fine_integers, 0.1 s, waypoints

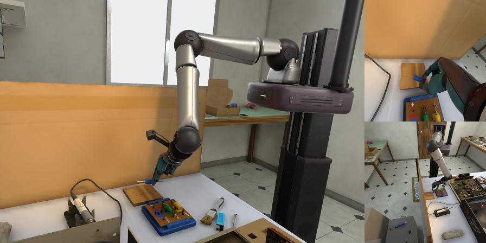R 508 73 88, 37 -7 -93, -9 -100 4, 5, tips 16 32 125, 16 59 126, 7 44 67, -10 41 60, -22 40 54. Base. Camera 552 877 465, -15 -97 -20, -99 14 7
50766,7311,8848,30291,-1201,5869,472,1558,3202,12451,1592,5907,12623,664,4441,6684,-1002,4141,5956,-2182,4002,5426,0,0,0

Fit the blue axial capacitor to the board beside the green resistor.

50624,9856,8848,30657,6676,6095,0,1644,3719,12345,1631,5271,12389,662,4442,6696,-965,4187,5897,-2130,4072,5349,-16,-32,0
